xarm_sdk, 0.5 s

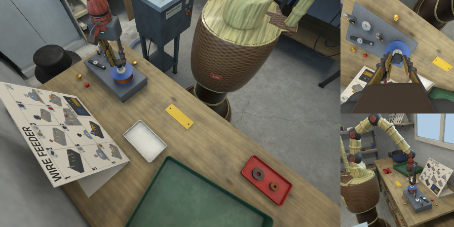R 399 -390 933, 0 0 -100, -26 97 0, 33. Camera 748 3 1438, -40 -17 -90, -43 90 2
arm.set_servo_cartesian([398.5, -390.4, 933.0, -180.0, 0.0, -165.1])
arm.set_gripper_position(211)

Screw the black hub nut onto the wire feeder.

arm.set_servo_cartesian([398.6, -389.8, 929.9, -179.6, 0.4, -206.7])
arm.set_gripper_position(283)
